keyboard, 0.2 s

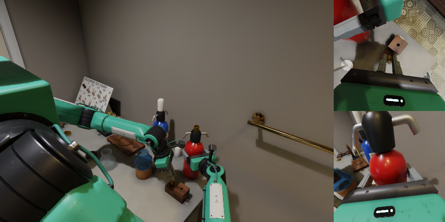R 143 556 702, -27 16 95, 96 0 28, 89. L 41 609 591, 36 93 -9, -22 -1 -97, 16. Base. Camera 700, 1 44 90, 100 -3 0

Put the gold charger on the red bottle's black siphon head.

R> x17 L> d1 r35 w1 q1 x8
